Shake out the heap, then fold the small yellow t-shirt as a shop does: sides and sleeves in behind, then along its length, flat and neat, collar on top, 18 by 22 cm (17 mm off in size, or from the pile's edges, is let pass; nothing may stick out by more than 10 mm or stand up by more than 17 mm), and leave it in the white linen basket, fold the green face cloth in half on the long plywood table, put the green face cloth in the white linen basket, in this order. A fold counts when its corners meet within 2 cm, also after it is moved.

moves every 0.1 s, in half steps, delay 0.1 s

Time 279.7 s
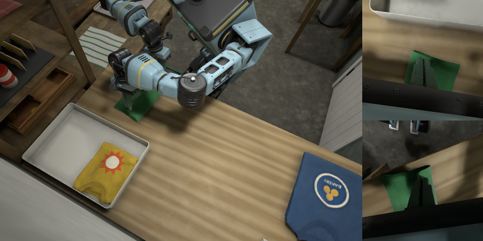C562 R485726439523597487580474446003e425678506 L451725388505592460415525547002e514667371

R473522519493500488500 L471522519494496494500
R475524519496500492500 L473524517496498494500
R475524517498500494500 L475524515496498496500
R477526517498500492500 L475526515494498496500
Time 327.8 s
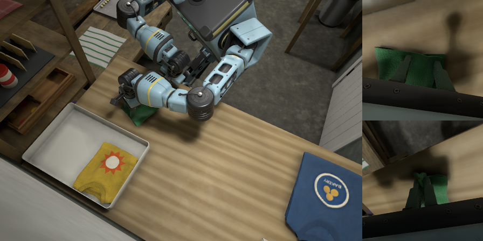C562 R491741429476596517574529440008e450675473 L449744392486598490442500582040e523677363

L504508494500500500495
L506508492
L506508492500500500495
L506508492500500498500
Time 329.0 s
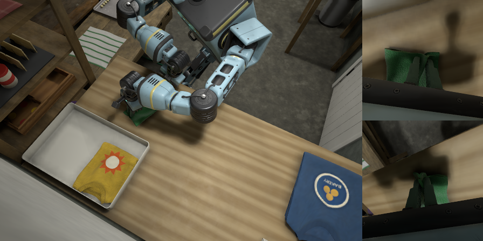C562 R491741429476596517574529440008e450675473 L451744389486599490443500582010e526677361

R500502500 L504508494500498498495
L504506494500498498495
hold
hold
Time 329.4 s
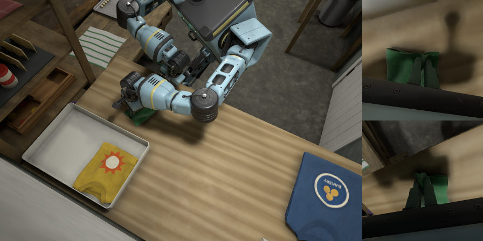C562 R491741430476596517574529440008e450675473 L452744389486599490442500582008e527676361

L504506496
L506498496498500500500
L506490498498500502500
L506484500498500502500
L506480500498500502500
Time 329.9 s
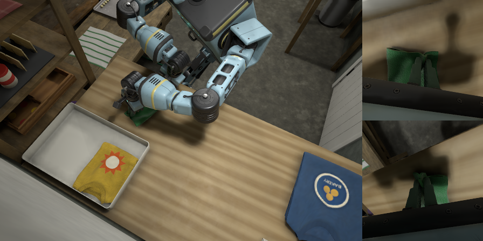C562 R491741429476596517574529440008e450675473 L452743388485598490442500582007e528675360

L506478500498500502500
L504480500498500502500
L502486500
hold
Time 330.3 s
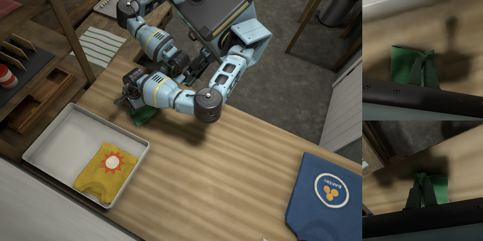C562 R491741429476596517574529440008e450675473 L454739388483598488442500582007e530673359

hold
hold
R500490500496498498500 L504492500500498502500
R498480502492496494500 L508484498498494504500
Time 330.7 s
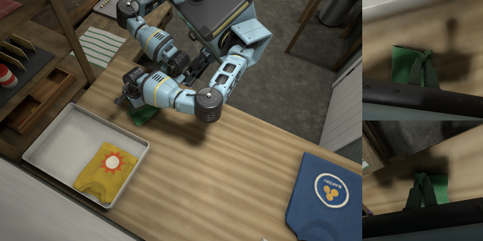C562 R491741429476596517575529440008e450675473 L454738388483598488442500581007e530673359

R498474504492494492500 L512478497498492504500
R498472504492494492500 L512476497498492502500
R498470502492494494500 L514472497498492502500
R496468502490494494500 L514472495498492502500
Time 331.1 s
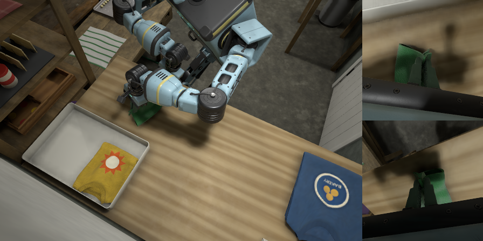C562 R490735430480598510578521442008e446673476 L456733388481597485437500578007e532671358

R496468504490494492500 L514472497498492502500
R496470504492494492500 L512472497498492502500
R496470504492492492500 L510472496498490502500
R496470504492492492500 L510472496496490502500
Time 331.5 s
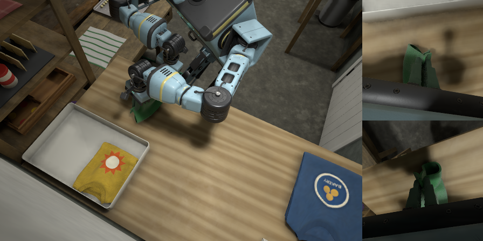C562 R489728431485599502582514444008e441670481 L459727387481597483433500574007e535668357

R494470504492492492500 L510470496496492504500e510478500
R492470506494492494500 L510470498496492504500
R490468506494492494500 L510470496496492502500
R492470506492492492500 L508470496498490502500
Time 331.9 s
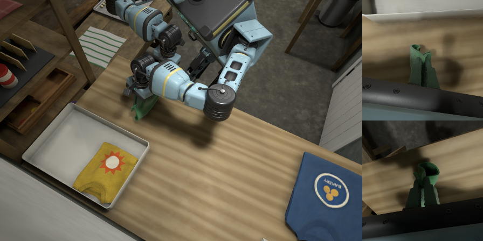C562 R488721432489599496585507449008e438668486 L461721386479596479428500570007e537664357

R492472504492492492500 L508472498498490502500
R490472504494492494500 L506472498496492504500
R490474504494492496500e487488521 L506474498496492502500
R492474504494494496500e489484523 L504474498496494502500
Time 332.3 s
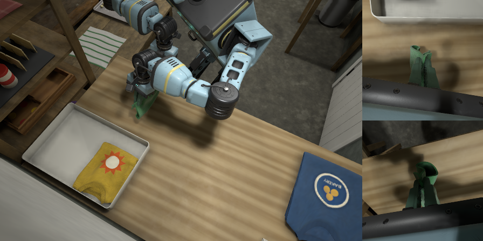C562 R486715433494599490588500453008e434667491 L463714385478594475424500565007e539661357

R492474504496496496500e491488518 L502474498498494502500
R490476504496496496500 L502476496498494502500
R490476502496496496500 L502476496496494502500
R492478502496496496500 L502476498496494502500e500478506
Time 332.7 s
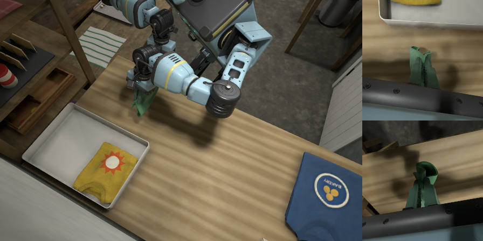C562 R484710434497599486590496456008e432664495 L463709385478594473422500562007e539659357

R492482502496494496500 L502482498498492502500
R494486502 L502486498498494502500
R496492502498498498500 L500492500498496500500
L500496500
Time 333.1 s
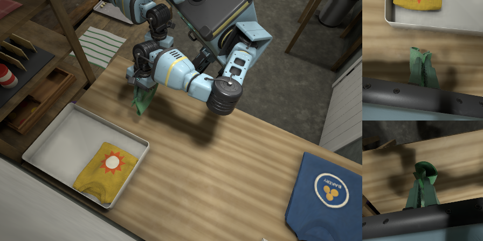C562 R482706435499599483591494459008e430663498 L464705384478593470419500559007e540655358

hold
hold
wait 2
B502500499
B512502493
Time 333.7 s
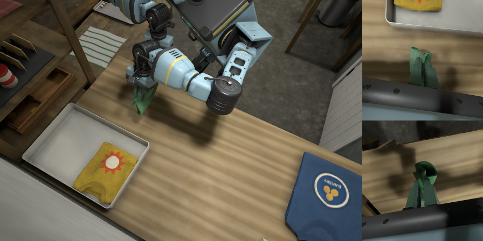C562 R482706435499599483591493459008e430663499 L464705384478593470419500558007e539655358

B528504484
B542506475
B549506471
B548506472
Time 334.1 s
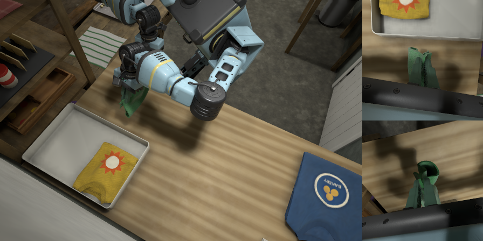C562 R469706430498599483589494454008e422663497 L448705381476593471422500563007e526655352

B538505478
B521503488
hold
hold
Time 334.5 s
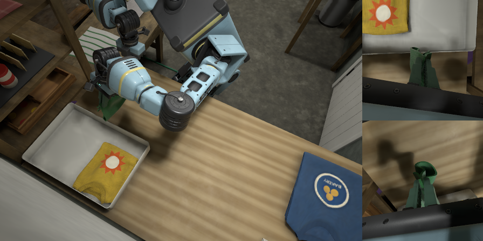C562 R454706425498599483586493450008e410663495 L430706377476593472425500567007e503655344

hold
hold
hold
hold
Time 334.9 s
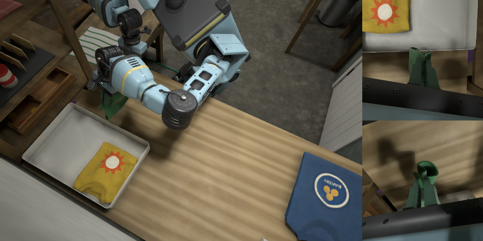C562 R456706426498599483586493450008e410663495 L432705378475593472425500566007e504655344

hold
hold
hold
hold
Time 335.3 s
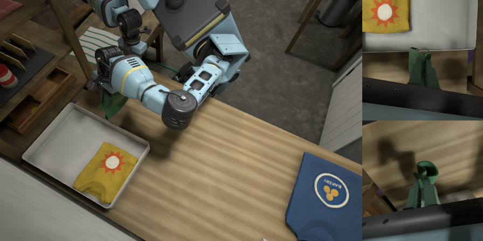C562 R456706426498599483586493450008e410663495 L432705378475593472425500566007e504655344

hold
hold
hold
hold
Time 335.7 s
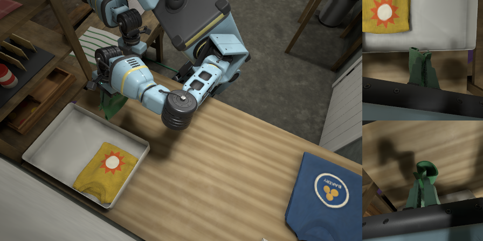C562 R456706426498599483586493450008e410663495 L432705378475593472425500566007e504655344

hold
hold
hold
hold
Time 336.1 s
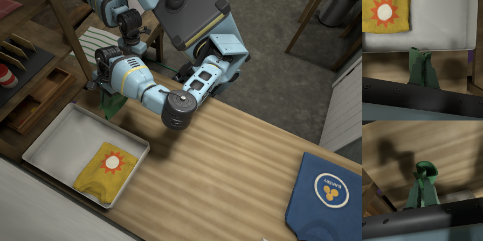C562 R456706426498599483586493450008e410663495 L432705378475593472425500566007e504655344

B499504499
B498512496
B497520494
B496526492
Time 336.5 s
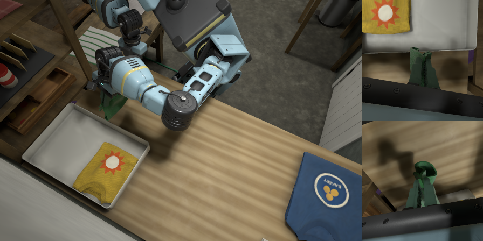C562 R457706425498598483586493449008e411663494 L433705377475593472426500567007e504655342

B495529491
B496528491
B496524492
B497518494
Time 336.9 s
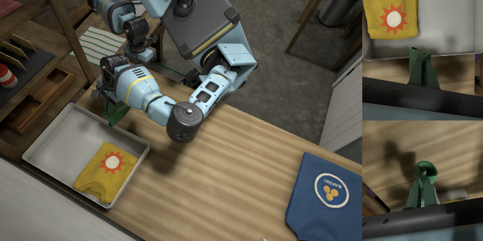C562 R463706416497599483585493447008e419663488 L437705369474593473427500569007e508655333

B499510497
hold
hold
hold
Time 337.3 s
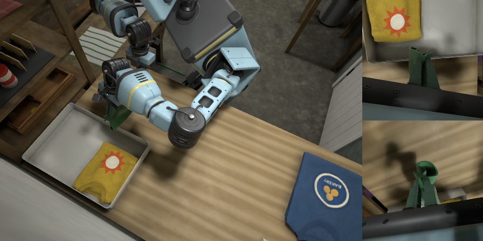C562 R464706413497599483584493447008e422663484 L438705366474593473428500569007e509655329

hold
hold
hold
hold
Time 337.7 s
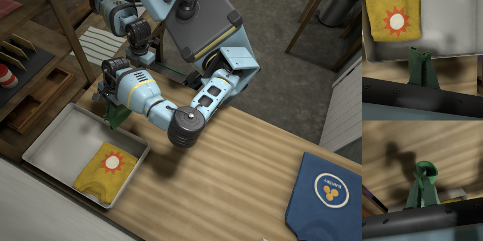C562 R464706414497599483584493447008e421663485 L438705366474593473428500569007e509655330

hold
hold
hold
hold
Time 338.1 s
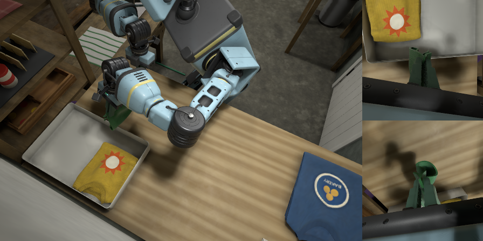C562 R464706414497599483584493447008e422663485 L438705366474593473428500569007e509655329

hold
hold
hold
R498500498 L498500498
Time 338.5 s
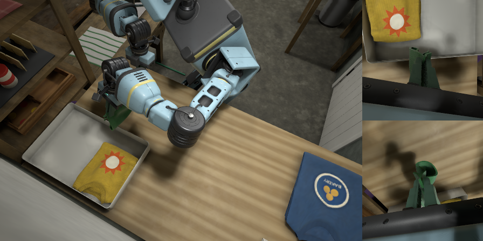C562 R464706414497599483584493447008e422663485 L438705366474593473428500569007e509655329

R489500488498500500500 L489500488498500502500
R481500477496500500500 L481500477496500502500
R473498469496502500500 L475498469496502504500
R468498465496502500500 L470498467496502504500
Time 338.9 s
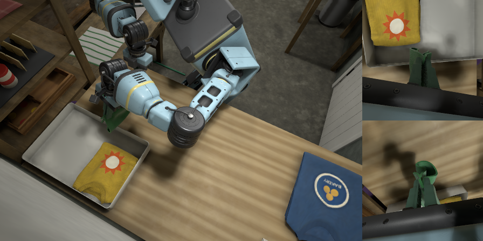C562 R461706410497598482584493447008e422664484 L436705363473592472428500569007e509656329

R466498461494500500500 L468498463496500504500
R466498459 L466498459496500504500
R464498460496500502500 L466496459496502504500
R462498458494502502500 L466498457494502504500
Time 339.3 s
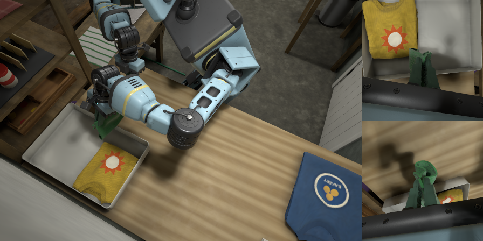C562 R454705402497598479584491447008e422665482 L429705355470590469428500570007e509657329

R462498458494502500500 L466498457494502504500e492500504
R464498458494500500500 L464498460496502504500e494498504
R466498459 L466498461496502504500
R468498461496500500500 L470500461496500504500
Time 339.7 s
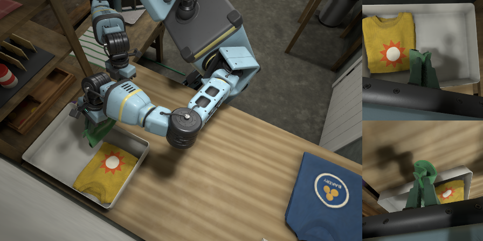C562 R446705393496597476584490447008e423666479 L421704346467589467429500571007e507657330

R468498461494502500500e507496484 L470500461496500504500
R470500461 L470500463496502504500
R470500463496500500500 L470502463496502504500
R470504461496498500500 L472504461496502504500
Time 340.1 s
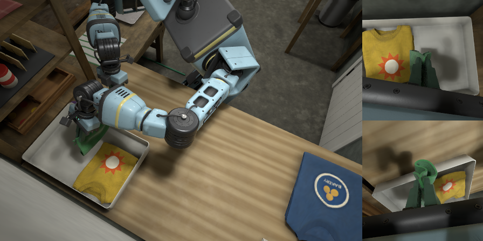C562 R439705385495596473584489447008e425666475 L415704338465587465430500571007e506659330

R468504461494500500500 L470506461
R470504461 L470504461496502504500
R470504461496500500500 L472506463
R472504463496500500500 L474506463498502504500
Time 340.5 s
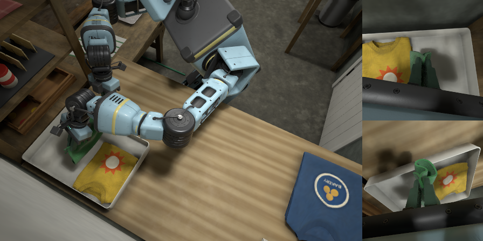C562 R432706377496596471584488447008e428668470 L408705330462585463430500572007e503661331

R472506465496500500500 L472506465496502504500
R474506465496500500500 L474506467
R476504467494500500500 L477506471496502502500
R479504471 L479504471496502504500
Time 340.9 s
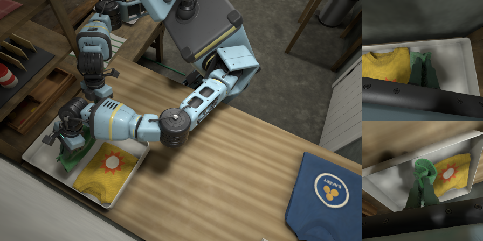C562 R426708370496595469584487448008e432669463 L403707322461584462431500572007e501663333

R481504477496500500500 L481504477e490498508
R483502479496498500500 L485504481498502502500e492500506
R489500488 L491500488
L498500494498500502500
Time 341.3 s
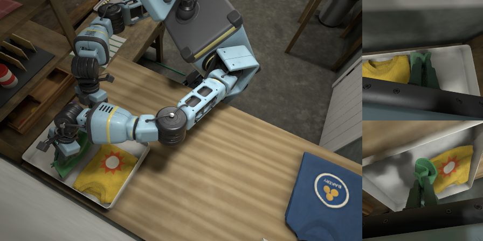C562 R422708365496594466585486449008e435670459 L399708317459582461432500573007e498664334

L500500500
hold
hold
hold
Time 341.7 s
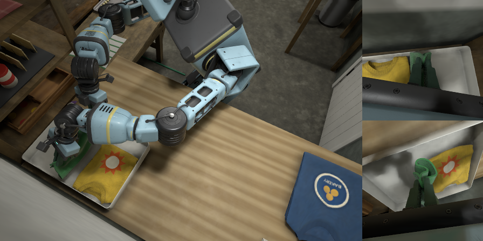C562 R422708365496594466585486449008e435670459 L399708317458582460431500573007e498665334

hold
hold
R500500500498500498500
hold
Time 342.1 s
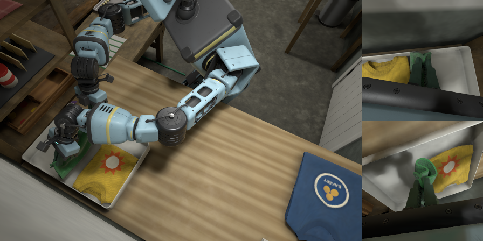C562 R422708365496594466585486449008e435670459 L399708317458582460431500573007e498665334

hold
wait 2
R500502500 L500502500
R500510500 L498510502500502500500
R500520502500498500500 L498520504
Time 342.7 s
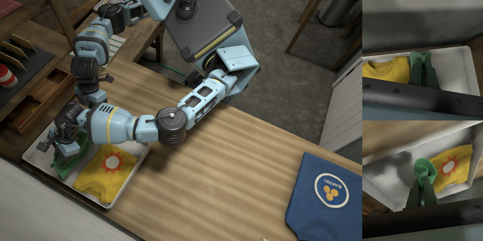C562 R422709365496594465585485449008e435671459 L399708317458582460431500573007e498665334

R498528504 L498528504
R498530506500498500500e490510508 L496532504500502500500
R498532506500498500500 L494532504
R498532506502498500500 L494534506
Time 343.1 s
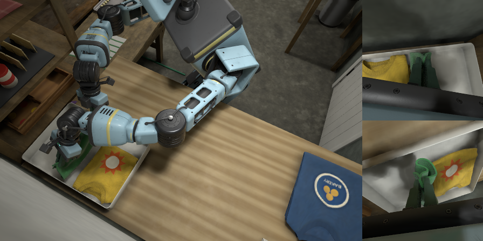C562 R422715366496594466586486450008e434673460 L398714318458582461432500574007e498667334

R496532506 L494532506500502500500
R496532506500498502500 L494532506
R492532506502498504500 L490530506e488506509
R488528507504500506500 L484528509500502500500
